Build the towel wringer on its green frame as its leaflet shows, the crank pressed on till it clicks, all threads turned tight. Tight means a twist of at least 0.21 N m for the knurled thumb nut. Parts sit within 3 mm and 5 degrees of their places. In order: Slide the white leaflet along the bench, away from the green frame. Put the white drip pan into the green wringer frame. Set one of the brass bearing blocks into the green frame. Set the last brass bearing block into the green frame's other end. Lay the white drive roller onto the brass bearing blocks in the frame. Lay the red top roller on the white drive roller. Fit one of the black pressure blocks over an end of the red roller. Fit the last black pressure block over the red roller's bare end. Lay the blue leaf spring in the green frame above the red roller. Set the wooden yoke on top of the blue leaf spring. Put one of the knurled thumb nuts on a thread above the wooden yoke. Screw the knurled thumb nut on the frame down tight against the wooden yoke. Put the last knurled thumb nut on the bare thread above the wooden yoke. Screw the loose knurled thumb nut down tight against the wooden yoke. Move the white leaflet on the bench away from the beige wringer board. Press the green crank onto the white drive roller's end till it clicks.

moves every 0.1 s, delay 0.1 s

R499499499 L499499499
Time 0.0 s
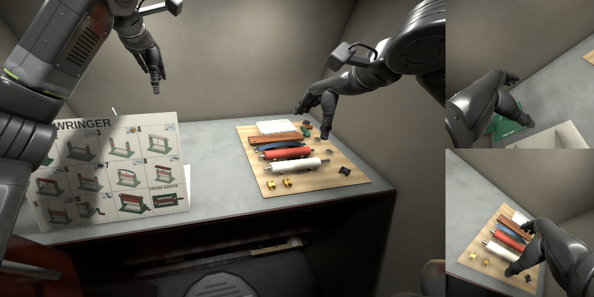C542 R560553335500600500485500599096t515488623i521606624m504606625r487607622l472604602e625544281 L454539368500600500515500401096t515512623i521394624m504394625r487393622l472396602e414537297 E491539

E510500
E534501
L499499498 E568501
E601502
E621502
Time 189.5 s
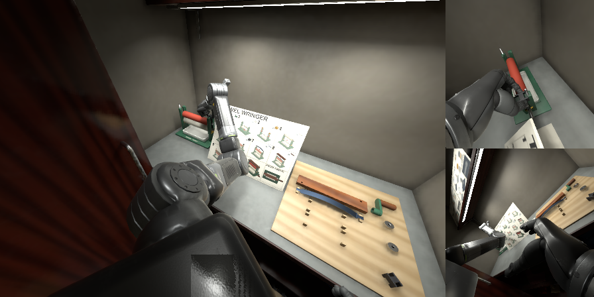C541 R549601248433494574574497567096t515488623i521606624m504606625r487607622l472604602e504625150 L485602435518594528583500445007t516468624i516437625m507455563r490457556l478458551e511599343 E563541

L501505499
L501505500
L501505500
L501505499
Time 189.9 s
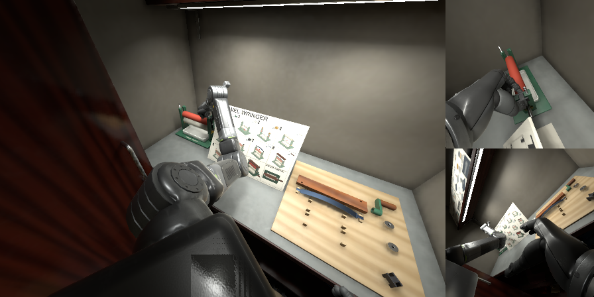C541 R549601248433494574574497567096t515488623i521606624m504606625r487607622l472604602e504625150 L485604435518594528583500445007t516468624i516437625m507455563r490457556l478458551e511600342 E563541

hold
hold
hold
hold
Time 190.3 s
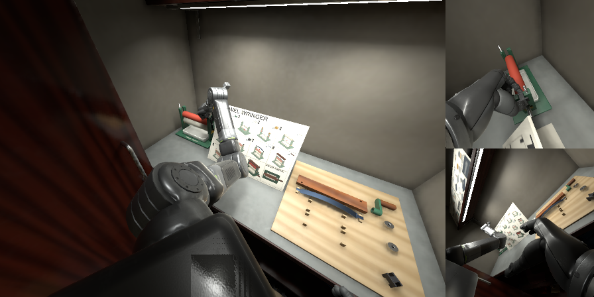C541 R549601248433494574574497567096t515488623i521606624m504606625r487607622l472604602e504625150 L485605435518594529583501445007t516468624i516437625m507455563r490457556l478458551e511601341 E563541

Lt501484495i502516495
Lt501493498i501507498
Lt500501500i500499500
Lt500501500
Lt500501500i500498500
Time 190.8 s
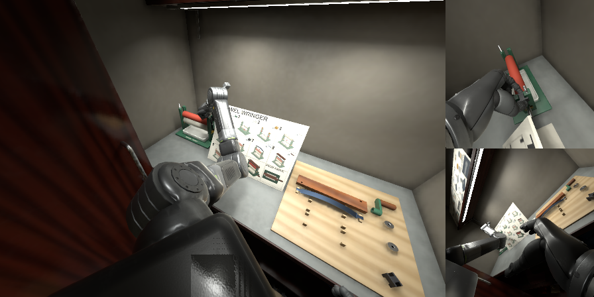C541 R549601248433494574574497567096t515488623i521606624m504606625r487607622l472604602e504625150 L485605435518594528583501445009t516470624i516436625m507455563r490457556l478458551e511601342 E563541

Lt500502500i500497500
Lt500504500i500495500
Li500495500
Li500494501
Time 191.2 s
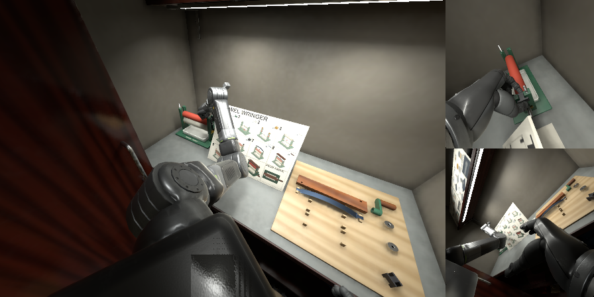C541 R549601248433494574574497567096t515488623i521606624m504606625r487607622l472604602e504625150 L485605435518594528583500445014t516473624i516434624m507455563r490457556l478458551e511601341 E563541

hold
Li499495501
L499490497
L496476492
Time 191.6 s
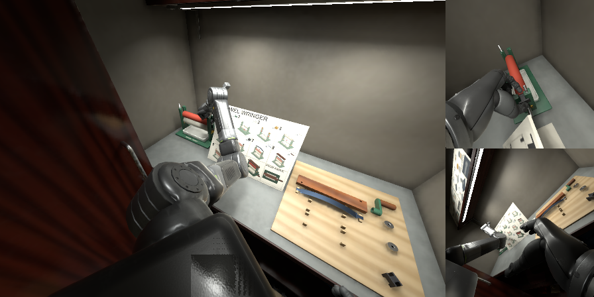C541 R549601248433494574574497567096t515488623i521606624m504606625r487607622l472604602e504625150 L485604435518594528583500445017t516474624i516430625m507455563r490457556l478458551e511600342 E563541

L494459490t500501500i499500500m500501502r500501502l500501501
L496451491i500502500m500501506r500501504l500502504
L498454493m500502507r500503505l501503504
L499464495t499501500m500501507r500501506l501501505
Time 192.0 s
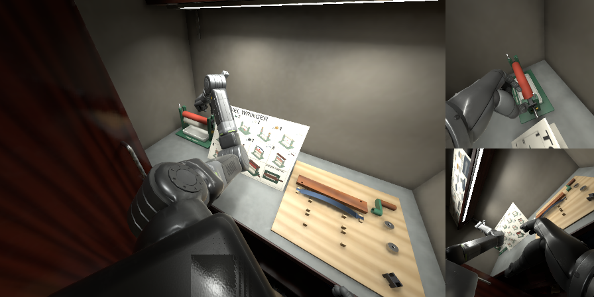C541 R549601248433494574574497567096t515488623i521606624m504606625r487607622l472604602e504625150 L483587431518594528584500445016t516475624i515430625m507457568r490459559l478460554e512593346 E563541

L500480497m500500505
L500491499m500500502r500499503l500500503
Lm500500502r500500502l500501502
Lm500499502r500500502l500500502
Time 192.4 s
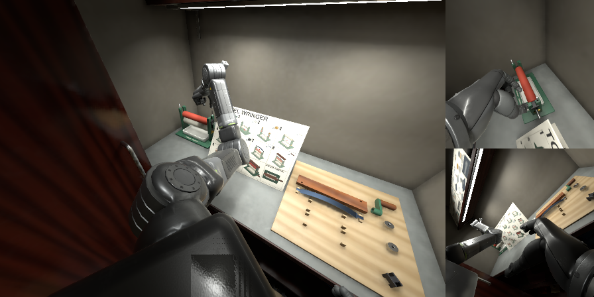C541 R549601248433494574574497567096t515488623i521606624m504606625r487607622l472604602e504625150 L482582431518594528583500445017t515475624i516430625m507457573r490460564l479461558e511590348 E563541

Ll500500502
L502499497501502499500t500502500i499498500r500500501
L502499492504506498500
L501499485508510497500
L500500480511513496500
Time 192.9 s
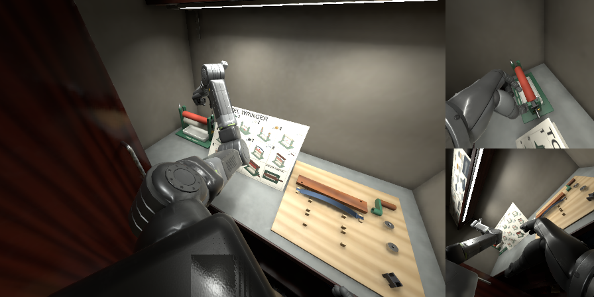C541 R549601248433494574574497567096t515488623i521606624m504606625r487607622l472604602e504625150 L483582429522593530581501441020t515477624i515429625m507456574r490460566l478461560e512593346 E563541

L500500477511515496500
L500500476512515495500
L500500477512515495500
L501500477512515495500
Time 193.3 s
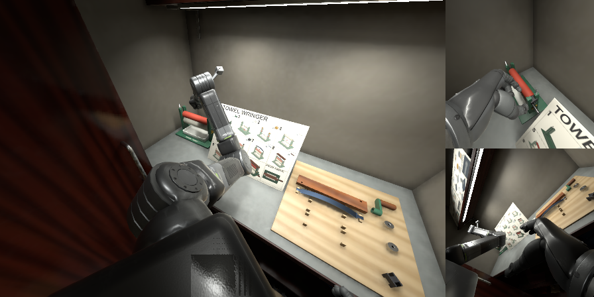C541 R549601248433494574574497567096t515488623i521606624m504606625r487607622l472604602e504625150 L483582421534585539568507427020t515477624i515429625m507456574r490460566l478461560e514601340 E563541

L502500476511516496500
L506500474511517496500e499513489
L511499472509518496500
L518498470508518497500
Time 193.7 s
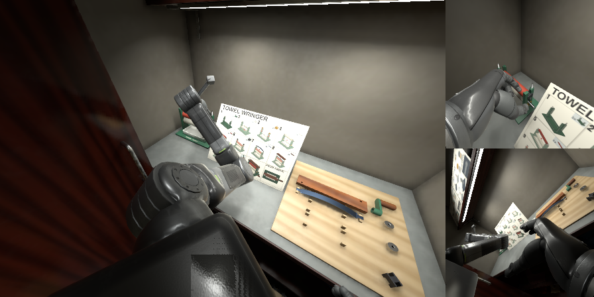C541 R549600248433494574574497567096t515488623i521606624m504606625r487607622l472604602e504625150 L484582411548576543550516415020t515477624i515429625m507456574r490460566l478461560e514606335 E563541

L526497468506519498500
L534497466503519500500
L540496465500519501500
L543495467498518502500
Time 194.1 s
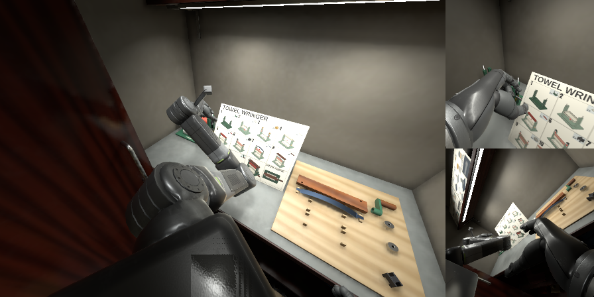C541 R549600248433494574574497567096t515488623i521606624m504606625r487607622l472604602e504625150 L495581398560573534528521406020t515477624i515429625m507456574r490460566l478461560e518608330 E563541

L543493470497516502500e484518491
L541494473497514503500e446535492
L539496475496513503500e428535496
L540497475495513503500e435520503
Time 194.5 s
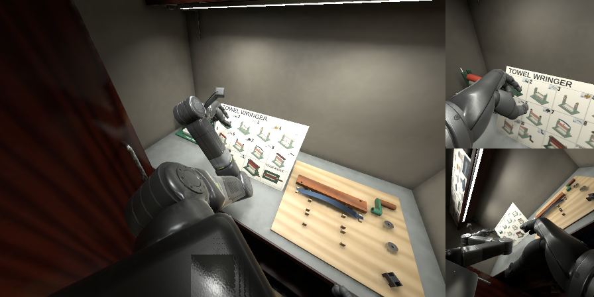C541 R549601248433494574574497567096t515488623i521606624m504606625r487607622l472604602e504625150 L510580386562576520507519402020t515477624i515429625m507456574r490460566l478461560e502618327 E563541

L545495472495514503500e447506510
L550495470495515504500e458497515
L552494468495515504500e470489519
L551495468495515504500e483484521
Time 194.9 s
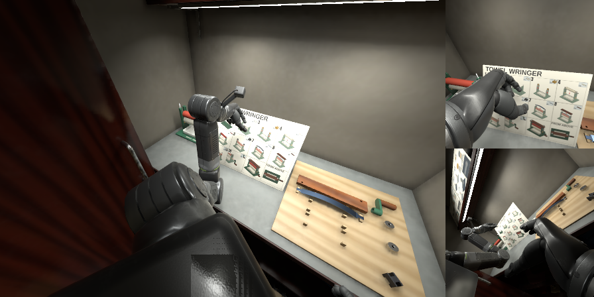C541 R549600248433494574574497567096t515488623i521606624m504606625r487607622l472604602e505625150 L528578374560580503487513402020t515477624i515429625m507456574r490460566l478461560e486618333 E563541

L551495468495515504500e491481523
L551494469495515504500e492476526
L551494469495515504500e492469529
L551495469495515504500e495465530
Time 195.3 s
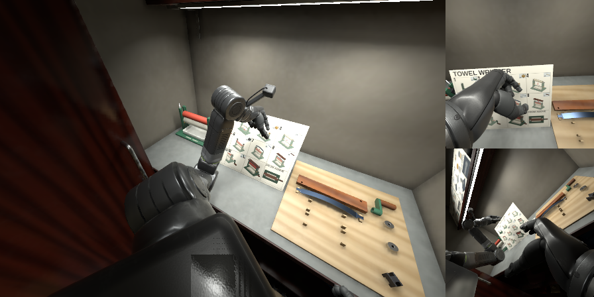C541 R549601248433494574574497567096t515488623i521606624m504606625r487607622l472604602e504625150 L547577360553583486467506406020t515477624i515429625m507456574r490460566l478461560e482608343 E563541

L552496468494515503500e501463530
L551498467495515503500e507463526
L550501466495515503500e512466521
L549505465496515502500e520476512
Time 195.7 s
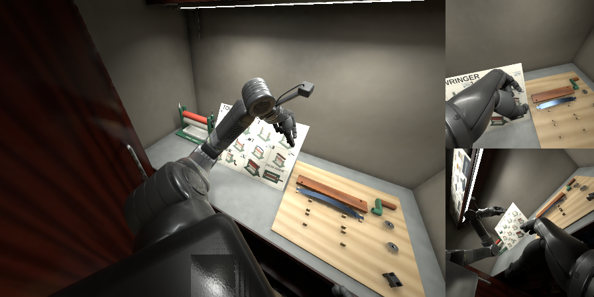C541 R549600248433494574574497567096t515488623i521606624m504606625r487607622l472604602e504625150 L565576346544585471448498415020t515477624i515429625m507456574r490460566l478461560e484594353 E563541

L547510465496515502500e530492501
L545515464497516501500e535505492
L543519462498516500500
L539524462499515499500
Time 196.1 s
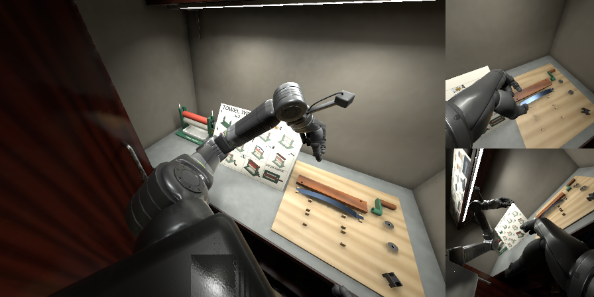C541 R549600248433494574574497567096t515488623i521606624m504606625r487607622l472604602e504625150 L582580331533585458430492429020t515477624i515429625m507456574r490460566l478461560e497594351 E563541

L536527462499515499500
L533531462499515499500
L531534463500514498500
L529536462500514497500
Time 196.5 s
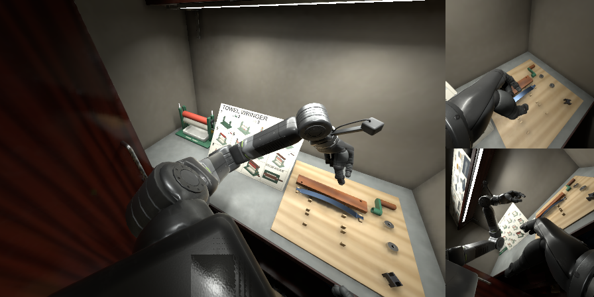C541 R549600248433494574574497567096t515488623i521606624m504606625r487607622l472604602e504625150 L595591316524584451417492445020t515477624i515429625m507456574r490460566l478461560e505600344 E563541

L529537462500514497500
L529536462500514497500
L529536463500514497500
L528537462500514497500
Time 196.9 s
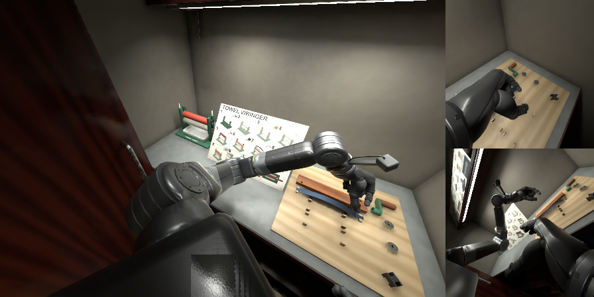C541 R549600248433494574574497567096t515488623i521606624m504606625r487607622l472604602e504625150 L606605300517583447407495463020t515477624i515429625m507456574r490460566l478461560e511607336 E563541

L528537463500514498500
L528537462500514498500
L528535463500514497500
L525532467500513497500
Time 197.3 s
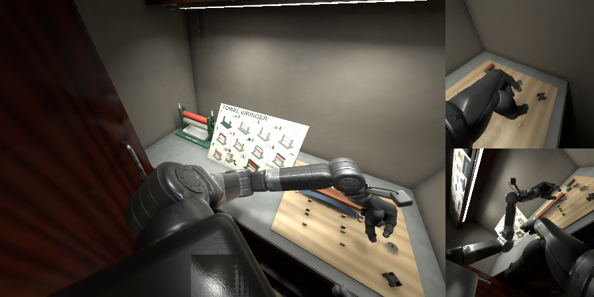C541 R549600248433494574574497567096t515488623i521606624m504606625r487607622l472604602e504625150 L616620285508582444402498482020t515477624i515429625m507456574r490460566l478461560e519610327 E563541

L520525475500510498500
L513517484500506499500
L506509493
L502503499
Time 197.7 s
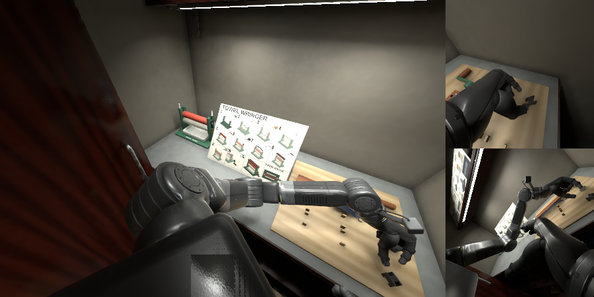C541 R549600248433494574574497567096t515488623i521606624m504606625r487607622l472604602e503625151 L622629275502582443400500495020t515477624i515429625m507456574r490460566l478461560e523611321 E563541

hold
hold
hold
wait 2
L499500502
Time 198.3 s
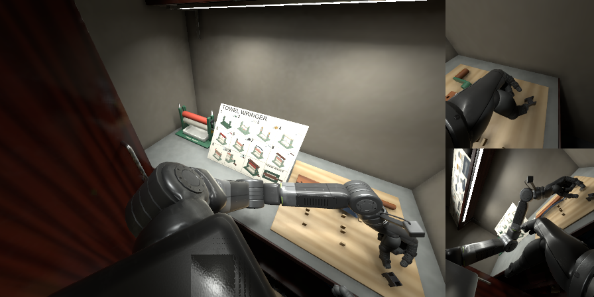C541 R549600248433494574574497567096t515488623i521606624m504606625r487607622l472604602e504625151 L623629275503582443400500495020t515477624i515429625m507456574r490460566l478461560e524611321 E563541

hold
hold
hold
L499510492500499500500
L499521485500497500500
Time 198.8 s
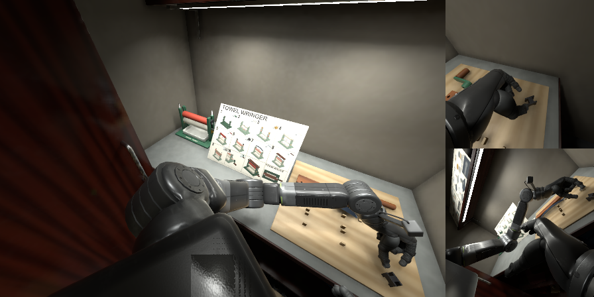C541 R549600248433494574574497567096t515488623i521606624m504606625r487607622l472604602e504625151 L622629276503582443400500495020t515477624i515429625m507456574r490460566l478461560e523611321 E563541

L499525481
L500520485
L500512492
hold
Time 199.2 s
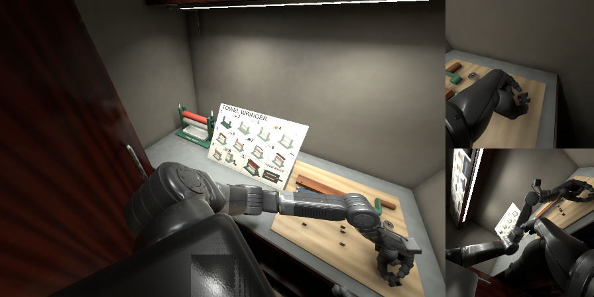C541 R549600248433494574574497567096t515488623i521606624m504606625r487607622l472604602e504625151 L622638269504582443400500492020t515477624i515429625m507456574r490460566l478461560e522615317 E563541

hold
hold
Lt500495500i500506500
hold
Lt500495500i500506500
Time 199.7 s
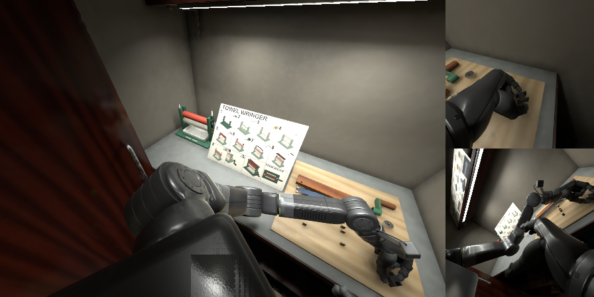C541 R549600248433494574574497567096t515488623i521606624m504606625r487607622l472604602e504625151 L622639269504582443400500492017t515475624i515431626m507456574r490460566l478461560e522615316 E563541

Lt500496500i500506500
Lt500496500i501506500
Lt500496500i501506500
Lt500497499i500505499
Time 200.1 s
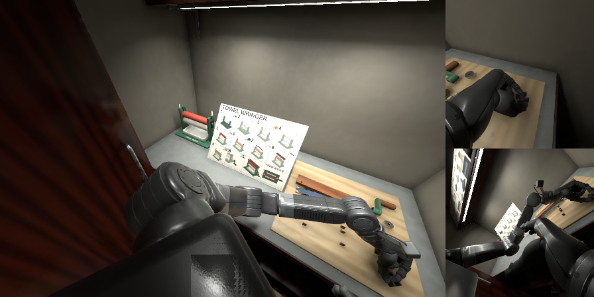C541 R549600248433494574574497567096t515488623i521606624m504606625r487607622l472604602e504625151 L622639269504582443400500492010t515471625i515437626m507456574r490460566l478461560e522615316 E563541

Lt501490497i502511496m500500498r500500498l501500498
Lt502482494i503518493m500500497r500500497
Lt502480493i503519492m500500497l501500497
L500492500t502479493i503519493m500500497r500500497l501500497
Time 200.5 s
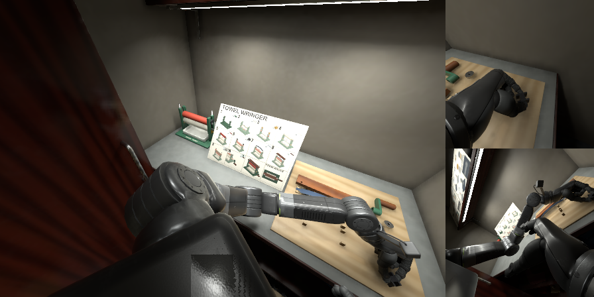C541 R549600248433494574574497567096t515488623i521606624m504606625r487607622l472604602e504625151 L622639269504582443400500492008t515470624i516439625m507456572r490460563l479461558e522615316 E563541

L500478500t502480494m500500497r500500497
L501469500m500500497l500500498
L501469501m500500497r500500497l500500498
L500477500
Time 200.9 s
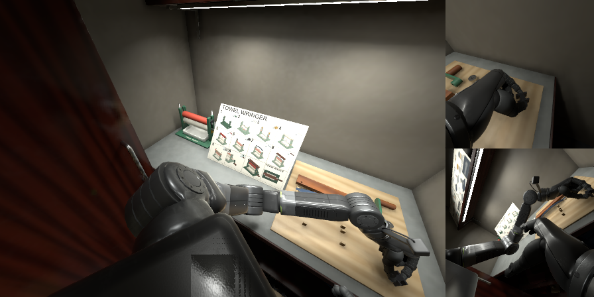C541 R549600248433494574574497567096t515488623i521606624m504606625r487607622l472604602e504625151 L622630269505582443400500492007t515470624i515439625m507456569r491460560l479461555e524613318 E563541

L500488500m500500497r500499497l500499498
hold
Lm500500497l500499498
Lm500500497r499499499
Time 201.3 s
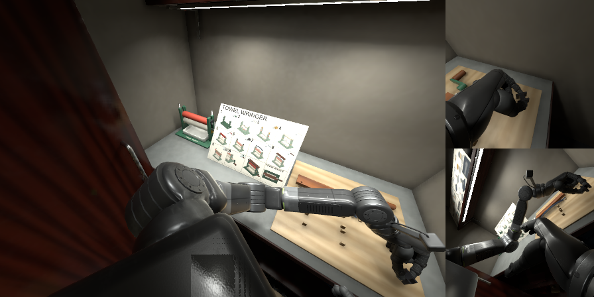C541 R549600248433494574574497567096t515488623i521606624m504606625r487607622l472604602e504625151 L622626269504582443400500492007t515470624i515439625m507456565r491459557l479460552e525612318 E563541

L500498502500499499500
L502490510499495497500
L504480520499490495500m500499499r500499499l500499499
L507471529499485493500
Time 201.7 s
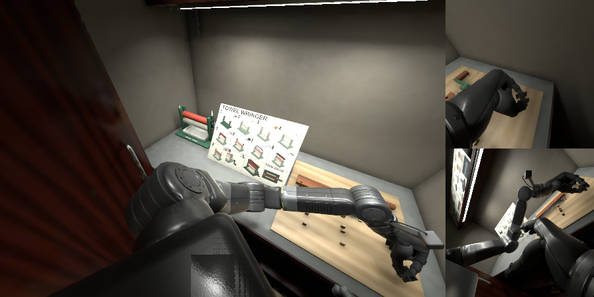C541 R549600248433494574574497567096t515488623i521606624m504606625r487607622l472604602e504625151 L623623272511581443401503486007t515470624i515439625m507455563r490458557l478459551e523612320 E563541

L508467534499482492500
L508465536498481491500
L508464536498481491500
L509465535498481491500
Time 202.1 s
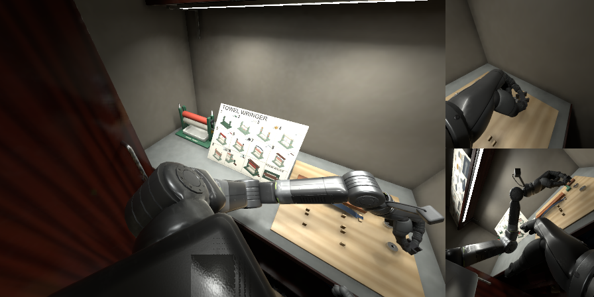C541 R549600248433494574574497567096t515488623i521606624m504606625r487607622l472604602e504625151 L627609286534577447409514462008t515470624i515439625m507455562r490458556l478459551e521612322 E563541

L509465534498482491500
L509466534499482491500
L509465535499481491500
L509465534498481491500
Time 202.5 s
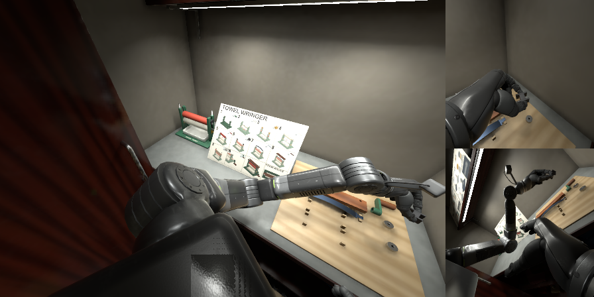C541 R549600248433494574574497567096t515488623i521606624m504606625r487607622l472604602e504625151 L632595300556571457424523440008t515470624i515439625m507455562r490458556l478459551e522612321 E563541

L509465534498481491500e508491504
L506466534499481491500e507487511
L502467537499481492500e506489508
L495469539498481493500e505494502
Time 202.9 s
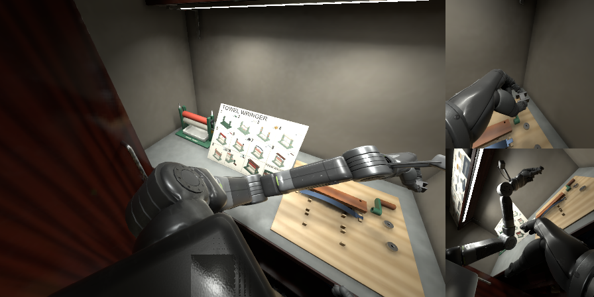C541 R549600248433494574574497567096t515488623i521606624m504606625r487607622l472604602e504625151 L635581315573562472445529422008t515470624i515439625m507455562r490458556l478459551e525608323 E563541

L488470541497480494500e503496501
L477476542497481495500e497499505
L468480542497482497500e491501508
L460487540497484499500e485503511
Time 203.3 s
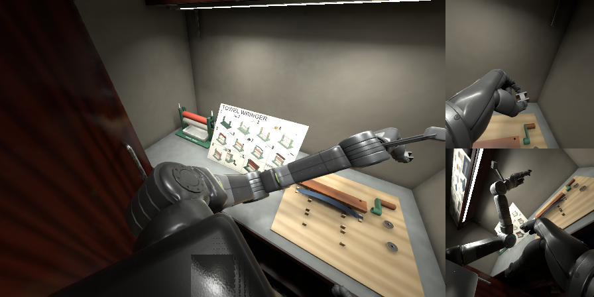C541 R549601248433494574574497567096t515488623i521606624m504606625r487607622l472604602e503625151 L627571332582556489469529410008t515470624i515439625m507455562r490458556l478459551e524607325 E563541

L455490538497486500500e481503513
L452497535497489502500e477505515
L451499533497490503500e474505515
L450499532497491503500e473504515
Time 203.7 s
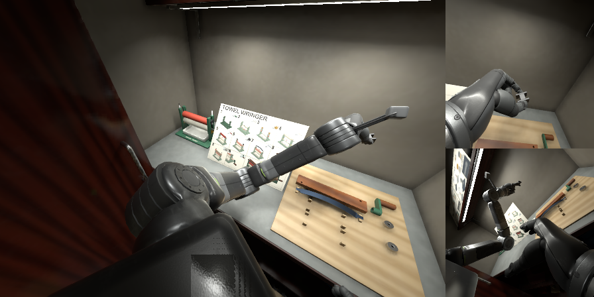C541 R549600248433494574574497567096t515488623i521606624m504606625r487607622l472604602e504625150 L609569347582557501484525404008t515470624i515439625m507455562r490458556l478459551e516609331 E563541

L451499531496491503500e473502514
L451500531496491503500e473501514
L451499531497491503500e472500514
L450499532497490504500e472499513
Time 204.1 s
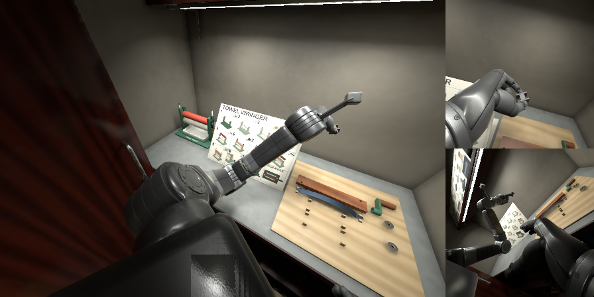C541 R549600248433494574574497567096t515488623i521606624m504606625r487607622l472604602e504625150 L589568360580559508496519402008t515470624i515439625m507455562r490458556l478459551e505610336 E563541

L451499532497490504500e472498512
L451499531496491503500e472498511
L452499531496491503500e472498510
L452498531496490503500e472497509
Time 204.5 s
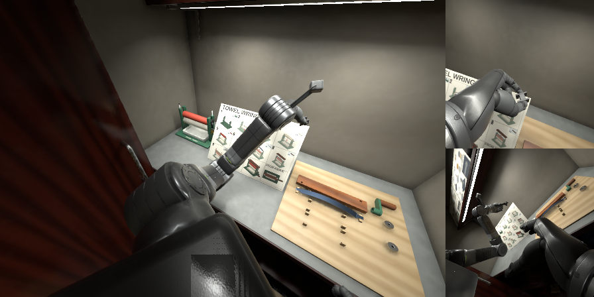C541 R549600248433494574574497567096t515488623i521606624m504606625r487607622l472604602e504625150 L569568373576563515508515401008t515470624i515439625m507455562r490458556l478459551e494609341 E563541

L451498532497490503500
L452499532497491503500
L452499532497490503500
L452498532497490503500
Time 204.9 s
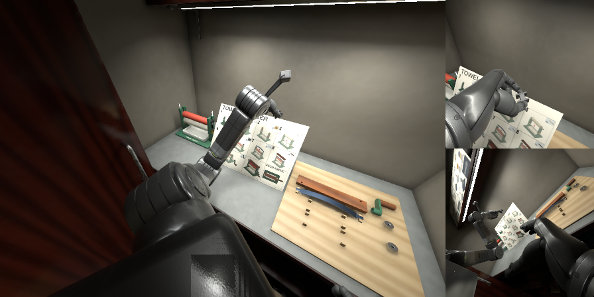C541 R549601248433494574574497567096t515488623i521606624m504606625r487607622l472604602e504625150 L549568386571567522520511403008t515470624i515439625m507455562r490458556l478459551e483608343 E563541

L452498531497490503500
L452498532496490503500
L453498531496490503500
L452499532497490503500e479493505
